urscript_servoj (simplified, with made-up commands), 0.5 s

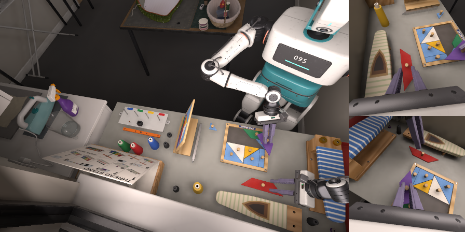R joints 81 15 -98 120 -131 71 67, 382 86 77, 37 37 -85, 71 -70 0, 14. L joints 90 52 -106 85 -66 50 -45, 560 213 70, 20 -48 -86, -92 -39 1, 30. Torso joints 353. Base. Camera 848 33 1013, -27 -40 -88, -65 75 -14
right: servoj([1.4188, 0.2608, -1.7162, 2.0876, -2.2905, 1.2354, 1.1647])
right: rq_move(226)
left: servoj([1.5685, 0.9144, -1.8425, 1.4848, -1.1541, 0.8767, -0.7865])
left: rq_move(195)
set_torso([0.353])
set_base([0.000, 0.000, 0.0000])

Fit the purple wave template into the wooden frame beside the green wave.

right: servoj([1.5117, 0.5535, -1.7841, 2.1234, -2.0214, 0.9085, 0.5414])
right: rq_move(240)
left: servoj([1.5714, 0.9145, -1.8427, 1.4861, -1.1550, 0.8790, -0.7837])
set_torso([0.352])
set_base([0.000, 0.000, -0.0002])
